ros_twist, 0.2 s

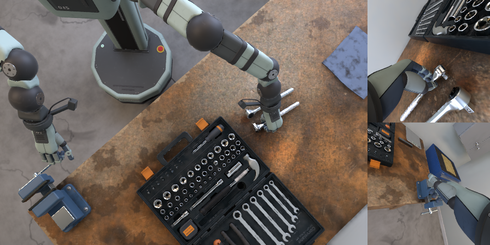R 562 26 219, 0 0 -100, 100 0 0, 0, tips 54 80 67, 19 68 88, 4 71 93, -11 66 89. L 450 664 17, 1 1 -100, -85 -52 -1, 5, tips 13 -30 104, 17 -48 105, 3 -49 105, -10 -48 102. Camera 568 378 984, -11 -1 -99, -6 100 0

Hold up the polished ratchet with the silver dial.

right_twist: {linear: {x: 0.000, y: 0.000, z: 0.000}, angular: {x: 0.00, y: 0.00, z: 0.00}}
right_gripper: {position: 0.000}
right_thumb: {thumb_x: 0.000, thumb_y: 0.000, thumb_z: 0.000}
right_index: {index_x: 0.000, index_y: 0.000, index_z: 0.000}
right_middle: {middle_x: 0.000, middle_y: 0.000, middle_z: 0.000}
right_ring: {ring_x: 0.000, ring_y: 0.000, ring_z: 0.000}
left_twist: {linear: {x: 0.000, y: 0.000, z: 0.000}, angular: {x: 0.00, y: 0.00, z: 0.00}}
left_gripper: {position: 0.000}
left_thumb: {thumb_x: 0.000, thumb_y: 0.000, thumb_z: 0.000}
left_index: {index_x: 0.000, index_y: 0.000, index_z: 0.000}
left_middle: {middle_x: 0.000, middle_y: 0.000, middle_z: 0.000}
left_ring: {ring_x: 0.000, ring_y: 0.000, ring_z: 0.000}
